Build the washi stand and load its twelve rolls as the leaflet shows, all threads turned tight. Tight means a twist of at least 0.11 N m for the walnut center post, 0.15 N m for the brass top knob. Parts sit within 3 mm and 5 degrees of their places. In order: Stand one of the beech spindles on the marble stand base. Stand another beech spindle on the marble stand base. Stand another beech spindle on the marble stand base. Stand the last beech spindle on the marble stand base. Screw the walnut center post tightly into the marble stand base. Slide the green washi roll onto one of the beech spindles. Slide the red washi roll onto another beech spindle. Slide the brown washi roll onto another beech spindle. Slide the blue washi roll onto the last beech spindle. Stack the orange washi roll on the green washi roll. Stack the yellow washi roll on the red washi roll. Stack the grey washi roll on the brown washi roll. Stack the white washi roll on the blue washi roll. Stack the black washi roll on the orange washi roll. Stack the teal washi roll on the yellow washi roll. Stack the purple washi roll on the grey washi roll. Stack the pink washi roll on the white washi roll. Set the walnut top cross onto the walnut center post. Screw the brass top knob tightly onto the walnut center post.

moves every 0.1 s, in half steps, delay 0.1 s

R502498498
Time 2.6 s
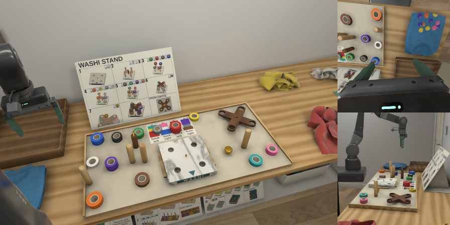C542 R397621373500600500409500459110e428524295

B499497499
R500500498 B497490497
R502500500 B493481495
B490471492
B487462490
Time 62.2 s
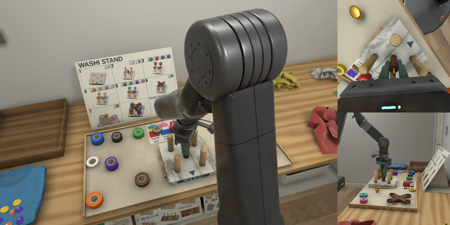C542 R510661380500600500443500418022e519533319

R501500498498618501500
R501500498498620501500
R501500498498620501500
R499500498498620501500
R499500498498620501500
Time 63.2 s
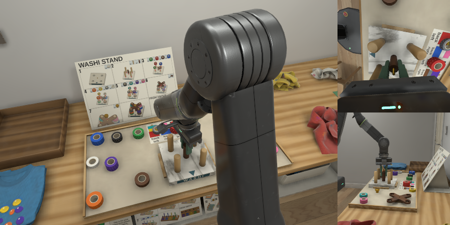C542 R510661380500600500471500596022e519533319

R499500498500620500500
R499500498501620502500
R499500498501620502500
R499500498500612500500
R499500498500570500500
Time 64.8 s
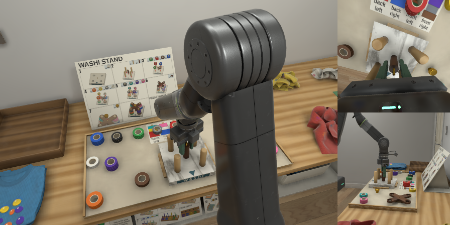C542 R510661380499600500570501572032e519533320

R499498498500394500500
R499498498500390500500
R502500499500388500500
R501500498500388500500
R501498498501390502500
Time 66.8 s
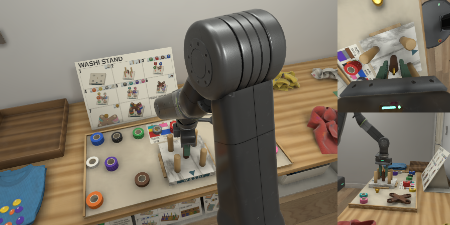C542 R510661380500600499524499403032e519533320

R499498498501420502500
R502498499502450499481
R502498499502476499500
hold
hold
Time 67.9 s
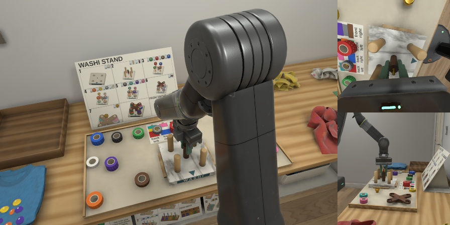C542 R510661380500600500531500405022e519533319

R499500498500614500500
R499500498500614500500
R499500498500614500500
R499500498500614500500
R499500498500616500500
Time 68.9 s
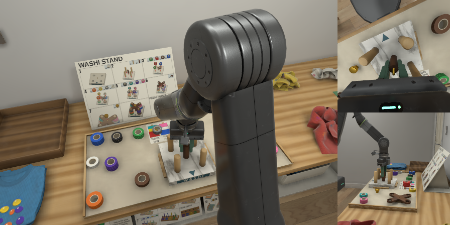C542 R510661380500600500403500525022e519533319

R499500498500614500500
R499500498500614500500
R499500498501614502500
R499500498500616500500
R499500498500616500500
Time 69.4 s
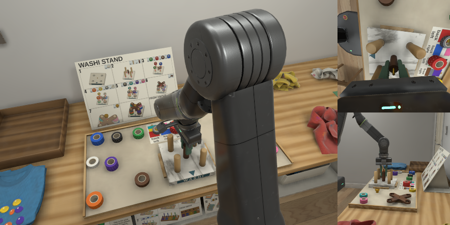C542 R510661380500600500476500597022e519533320

R499500498501614502500
R499500498500614500500
R499500498500614500500
R499500498500606500500
R499500498500568500500
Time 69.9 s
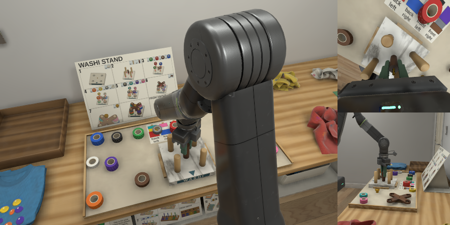C542 R510661380500600500572500569022e519533320

hold
hold
hold
R499500498500500500510
hold
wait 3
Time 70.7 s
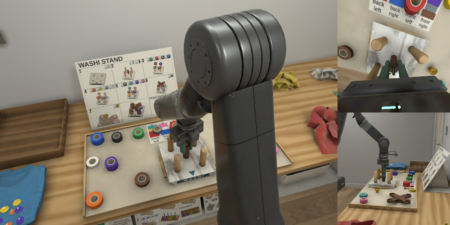C542 R510661380500600500580500561031e519533320

R502498499
R502498499500474500500
R501498498501428502500
R501498498501398502500
R501498498500388500500
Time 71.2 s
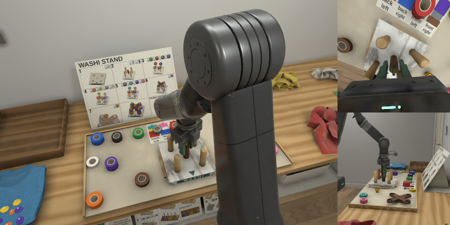C542 R510661380499600500554501584032e519533320

R500498500500386500500
R499500498500386500500
R501500498500386500500
R501498498500384500500
R502498499501386502500
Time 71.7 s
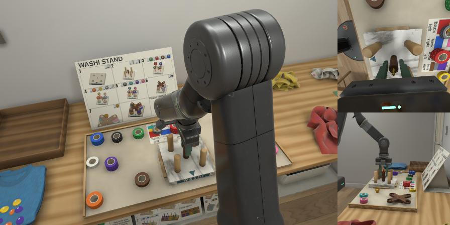C542 R510661380500600500452500588032e519533320

R500498500501386502500
R499498498500386500500
R499500498502386499500
R501500498500386500500
R501498498500386500500
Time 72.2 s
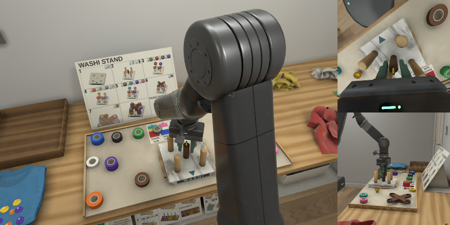C542 R509661380500600500400500500032e519533320

R501498498500386500500
R501498498500386500500
R501500498500386500500
R500500500500386500500
R500498500500386500500
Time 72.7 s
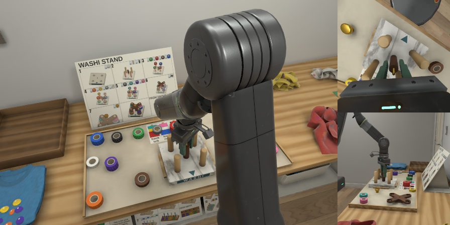C542 R510661380500600500453500412032e519533320

R499498498501386502500
R501498498501386502500
R501500498502384499500
R501500498502384499500
R499498498500386500500
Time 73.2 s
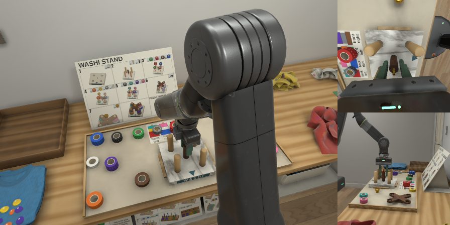C542 R510661380500600500555500417032e519533320

R502498499500386500500
R502498499500386500500
R501498498500404500500
R499500498500434500500
R499500498501464502481
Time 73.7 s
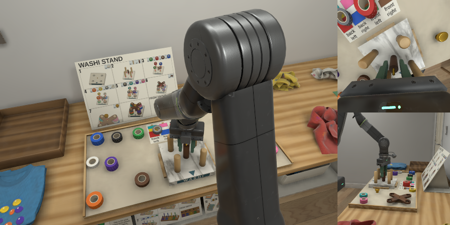C542 R510661380500600500600500499032e519533320

R499498498501486502500
R501498498
hold
hold
hold
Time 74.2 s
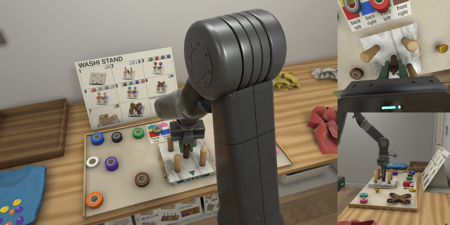C542 R510661380499600500600501509022e519533320

R500498500500526500500
R500500500500572500500
R500500500500604500500
R502500499500614500500
R501498498500614500500
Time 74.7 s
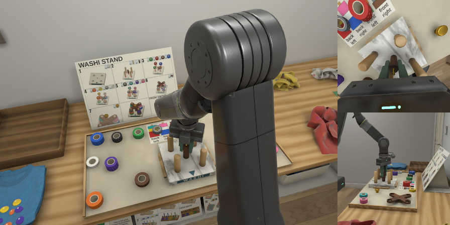C542 R510661380499600500589500455022e519533320

R501500498500614500500
R501500498500614500500
R501500498498616501500
R501500498498616501500
R501500498500614500500
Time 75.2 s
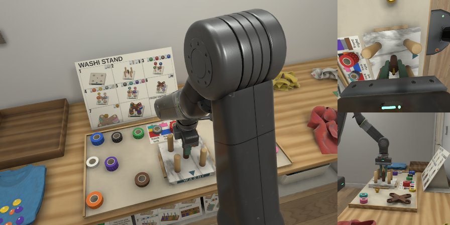C542 R510661380500600500502500400022e519533320

R501498498500614500500
R501500498498616501500
R501500498498616501500
R501500498500614500500
R499500498500614500500
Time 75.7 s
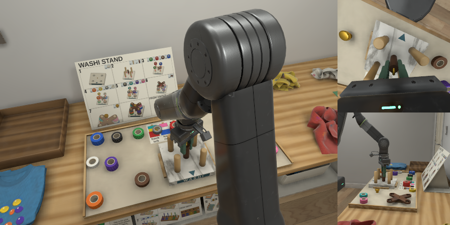C542 R510661380500600500413500451022e519533320

R499498498498616501500
R499498498500616500500
R501498498500614500500
R501500498500614500500
R499500498500616500500
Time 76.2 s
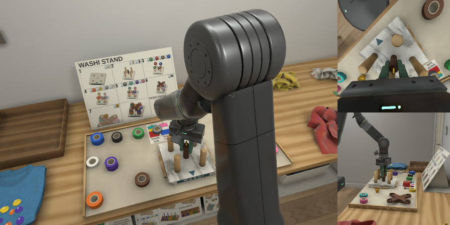C542 R510661380500600500415500553022e519533320

R499500498500616500500
R499500498500614500500
R499500498501606502500
R499500498501590502500
R499498498500576500500
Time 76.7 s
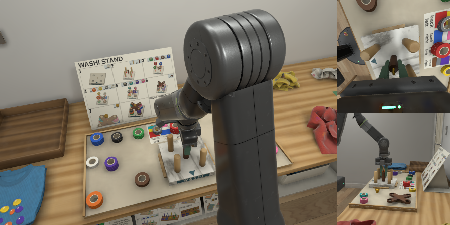C542 R510661380500600500501500600022e519533320

R502498499500566500500
R501498498500548500500
hold
R501498498500508500500
hold
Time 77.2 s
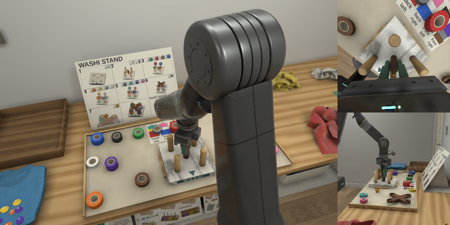C542 R510661380500600500540500592022e519533320

hold
R501498498500502500510
hold
hold
hold
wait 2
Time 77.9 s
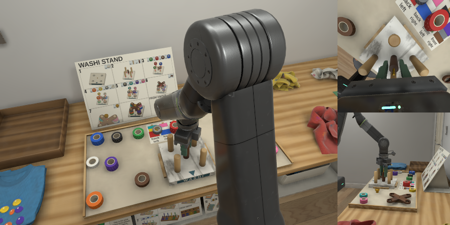C542 R510661380500600500541500591032e519533320

R500490500
R500474500
R499450498
R499424498
R486422508500494500500
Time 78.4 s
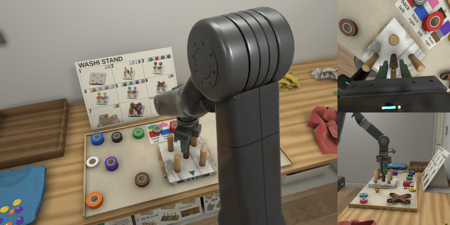C542 R509654380500600500542500591032e522529313

R461442527500484500500
R437472543500470500530
R418498556500458500500
R409518563500452500500
R407530563500450500500
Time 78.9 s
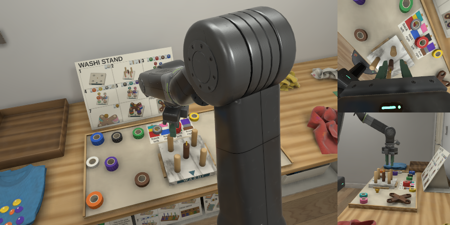C542 R494644391500600500517500599055e514534319

R408538561500450500500
R410544560501450502500
R414552557501452502500
R419558554501456502500
R433558544502466501500
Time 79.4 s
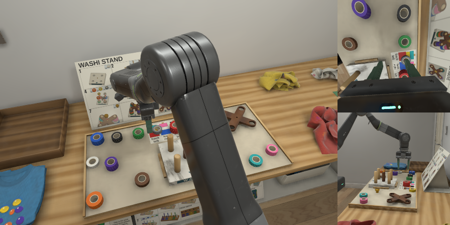C542 R470657407500600499471501596062e497551336

R456552530502480501500
R477536516501492502500
R493516506501498502500
hold
R502498499
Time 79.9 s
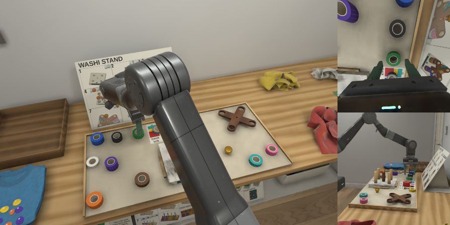C542 R461667413500600500458500591062e492559341

R502500499500500500500
hold
hold
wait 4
R503496497
hold
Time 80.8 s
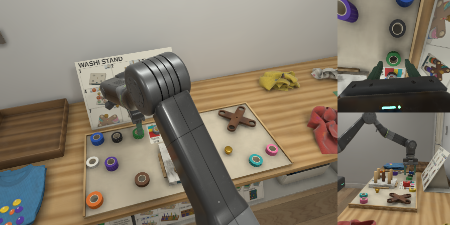C542 R461667413500600500458500591062e492559341

R502498499
hold
R501502498
R501516498
R503534497
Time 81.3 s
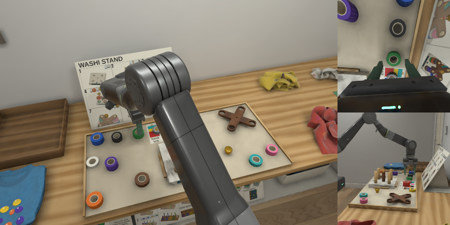C542 R461668413500600500458500591062e492559341

R503540497
R501532498
R501518498
R502506499
hold
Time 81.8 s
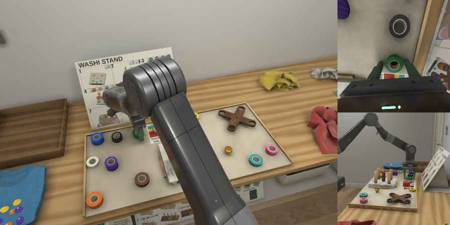C542 R461676413500600500458500591062e490563344

R502498499500500500480
hold
hold
hold
hold
hold
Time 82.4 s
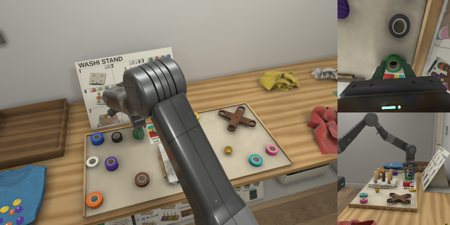C542 R461676413500600500458500591046e490563344

R499498498502500499494
hold
hold
R504498499
hold
hold
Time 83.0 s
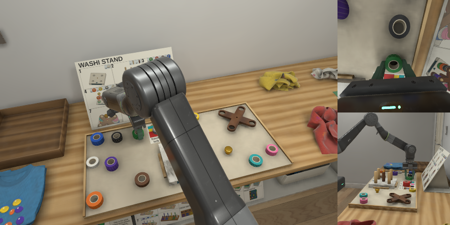C542 R461675413500600500458500591046e490563343

hold
R501482498
R506462492
R521436476500494500500
R537418459498488501500
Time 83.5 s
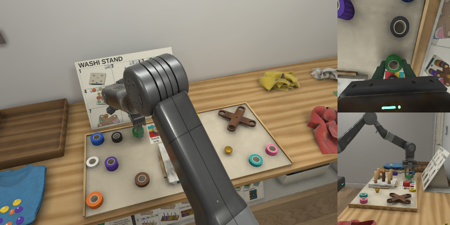C542 R463668411500600500457500590046e493557340

R553412441498482501500
R563422426500478500500
R569434416500474500500
R574446411500470500500
R578456410498468499500
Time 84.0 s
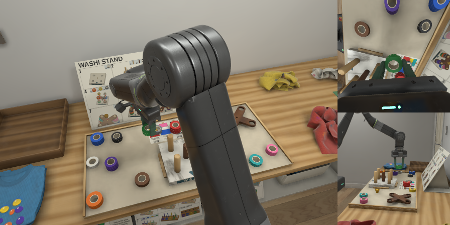C542 R480649391499600501438499579046e508536320

R579464407498468499500
R579476407499470498500
R576488412500472500500
R559504431498480501500
R537516453498488499500
